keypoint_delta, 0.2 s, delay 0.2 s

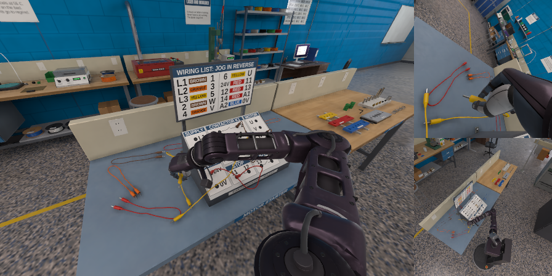R -88 404 345, -5 96 26, -99 -9 13, 1, tips 16 31 105, 13 51 105, 5 37 53, -8 36 47, -18 35 43. Base. Head -43 35. Camera 610, 0 58 82, 100 0 0

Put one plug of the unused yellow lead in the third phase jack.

R529483513502470568511469568t500510497i502490497m500500500r500499500l500499501 B500500500 E501500
